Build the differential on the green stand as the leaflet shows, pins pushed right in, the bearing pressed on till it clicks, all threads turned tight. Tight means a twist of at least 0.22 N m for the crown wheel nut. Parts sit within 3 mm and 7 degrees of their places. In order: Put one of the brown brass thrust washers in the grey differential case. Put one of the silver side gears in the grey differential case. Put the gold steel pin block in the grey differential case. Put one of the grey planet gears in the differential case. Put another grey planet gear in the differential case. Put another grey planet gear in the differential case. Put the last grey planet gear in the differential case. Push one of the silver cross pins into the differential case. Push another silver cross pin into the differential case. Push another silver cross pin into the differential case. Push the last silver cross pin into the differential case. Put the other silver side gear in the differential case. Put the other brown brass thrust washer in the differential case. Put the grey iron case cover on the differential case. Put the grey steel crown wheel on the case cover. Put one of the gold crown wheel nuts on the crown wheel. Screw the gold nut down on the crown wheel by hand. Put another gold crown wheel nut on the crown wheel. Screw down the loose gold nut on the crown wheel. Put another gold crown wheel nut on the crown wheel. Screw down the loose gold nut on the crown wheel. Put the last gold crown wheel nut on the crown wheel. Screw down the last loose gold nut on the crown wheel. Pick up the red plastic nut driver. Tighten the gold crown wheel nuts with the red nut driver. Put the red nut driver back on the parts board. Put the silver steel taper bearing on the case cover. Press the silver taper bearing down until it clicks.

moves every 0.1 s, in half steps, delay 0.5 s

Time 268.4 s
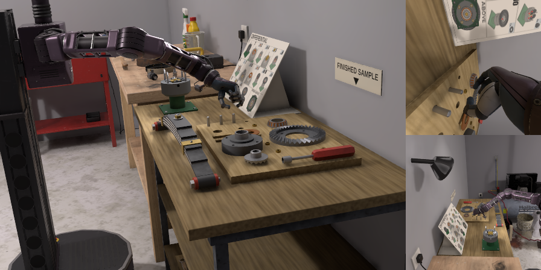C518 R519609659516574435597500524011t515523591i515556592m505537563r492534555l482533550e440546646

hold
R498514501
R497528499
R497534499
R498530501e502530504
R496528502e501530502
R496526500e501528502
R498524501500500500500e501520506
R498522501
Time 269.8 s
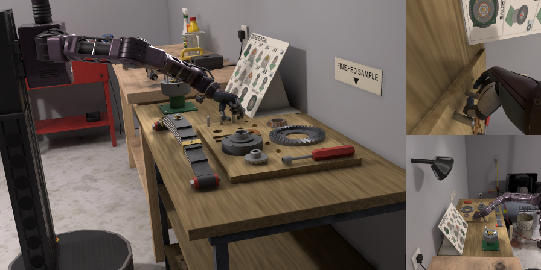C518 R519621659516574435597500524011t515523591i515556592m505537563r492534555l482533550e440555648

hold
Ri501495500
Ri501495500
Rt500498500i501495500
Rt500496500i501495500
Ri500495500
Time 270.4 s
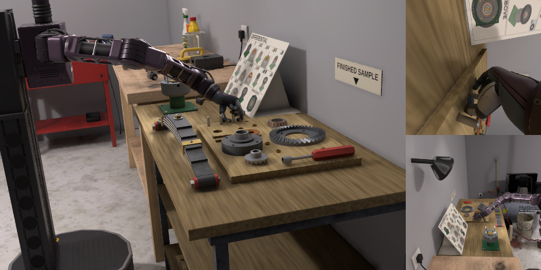C518 R519622659516574435597500524006t515527591i515552592m505537563r492534555l482533550e440555648

Rt500502499i500499499
Rt500506498i500497497m500500498r500500499l500500499
R496500500t500509497i501495496m500500497r500500497l501500498
Ri501494496
Rt501507497m500500497l501500498
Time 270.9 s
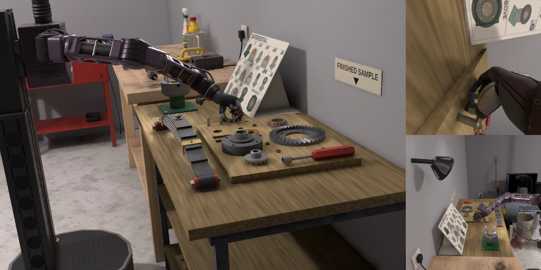C518 R519622659516574435597500524004t515525591i516546592m505537563r492534555l482533550e440555648

Rm500500497r500500498l500500498
Ri502493496r500500498
Rm500500497r500500498l500500498
Ri501493496r500500498
hold
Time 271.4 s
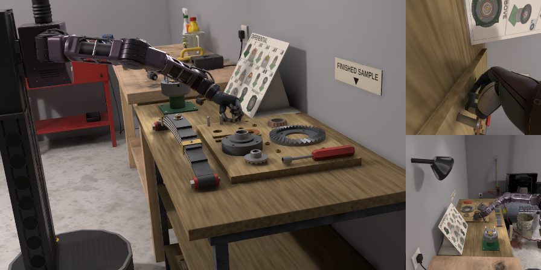C518 R519622658516574435597500524001t515528590i516546592m506537560r492534553l483533548e440555648

Rm500500498r500500498l500501498
R498492501t500505498i501494497m500500498r500501498
R498484501t500503499i501496498m500500498
R497474504t500502499l500501500
R497470504m500500501r499501500
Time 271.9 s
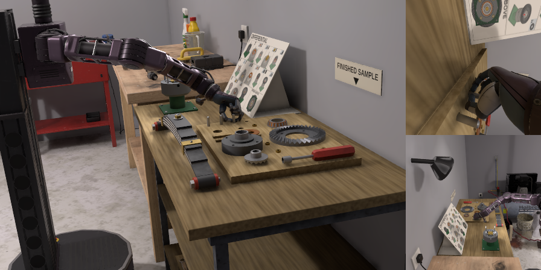C518 R519622658516574435597500524001t515529590i516547592m506537556r492533550l482533545e440555648

R498476501508500503500r499501501l500500501
R500488496520500506500m500500502
R500494491530502508500
R501496488535502508500
R501498488535500508500
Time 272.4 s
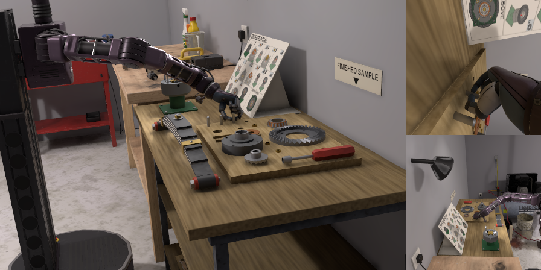C518 R519618659516574435597500524001t515528590i516546592m506537554r492534548l482534544e440553647

R501500488535500508500
R499500489537500509500
R499500489537500509500
R501500488535500508500
R501498488535500508500
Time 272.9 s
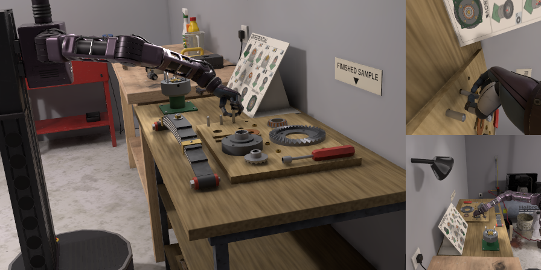C518 R519617657511587453597501523001t515528590i516546592m506537556r491535549l482534545e437552640

R501502488532500507500
R501504488527500505500
R500510491520500504500
R500516491
R499518494
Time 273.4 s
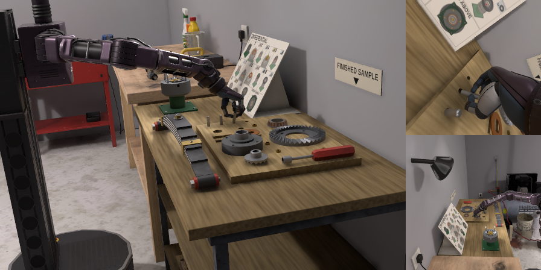C518 R520618655504598483597501523001t515528590i516546592m506537556r491535549l482534545e435555635

R498518496
R496514497t500502499i500499499
Rt500501500i500500501
Rt500498500i500502500
R498500501t500496500i500503500
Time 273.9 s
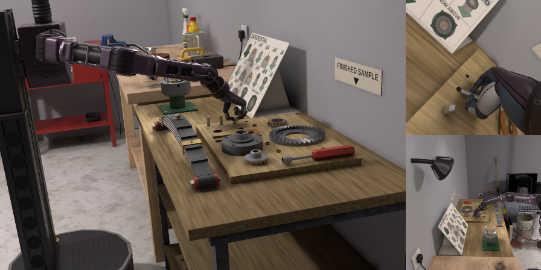C518 R521621652500600500597500523001t515528590i516546592m506537556r491535549l482534545e435560636

hold
hold
Rt500502500i499503500m500499503r500499502l500500501
Rm500500504r501498503
Rm500500505l501498503
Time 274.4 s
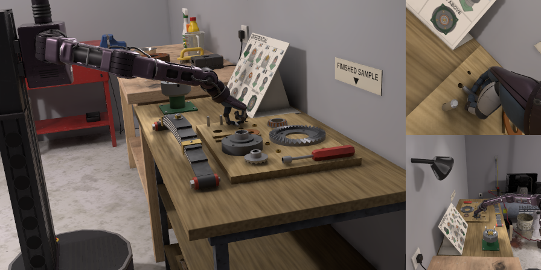C518 R520623652500600500597500523003t515527590i516547592m506537556r491535549l482534545e435561636

Rm500500504r500499503l501498503
Rm500500502
Rm500500501
Rm500500501r500500501l500500501
R496496502r500500501l500500501
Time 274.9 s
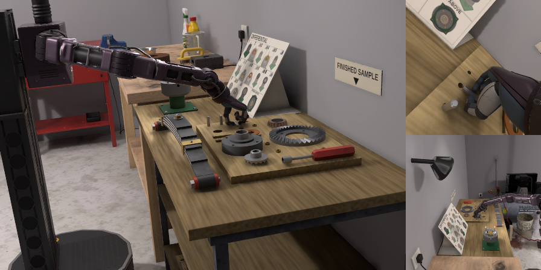C518 R521623652500600500597500523005t515526590i515551591m506537559r492533552l482534546e435561637

hold
Rr500501501l500500501
hold
Rr500501501l500501501
hold
R497500504
Rt500504500i501495500
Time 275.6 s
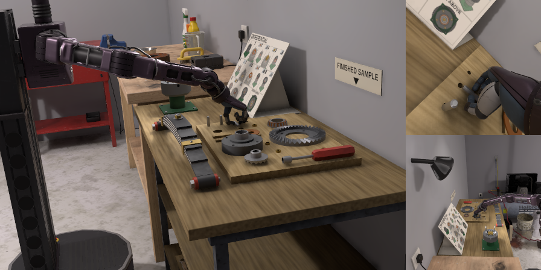C518 R520623652500600500597500523005t515527590i515552592m506537562r492533555l482532549e435561636

R496500502
Rt500504500
Rt500499500i500499500
Rt500501499i500497498m500500499r500500499l500500499
Rt500504498i500495497m500500497r500500497l500500498
R498496501t500506497i501494497l501500498
R498482501m500500497l501501498e501482497
R498466501t501507497i501494497m500500497r500500498l501501498e501472493
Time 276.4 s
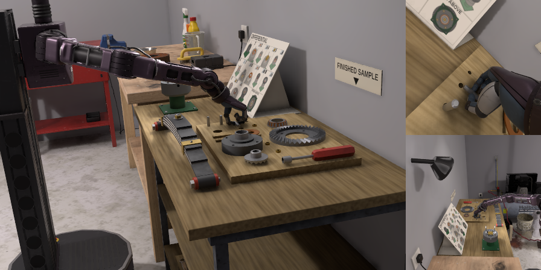C518 R520623652500600500597500523001t515529590i516548592m506537562r492534555l482533550e435561636

R496454502r500500498e496472487
R495452504500498500500m500500497r500500498l500500498
R495450507r500500498l500500498
R495448507500498500500
R491436513500496500500m500500498r500500498l500500498
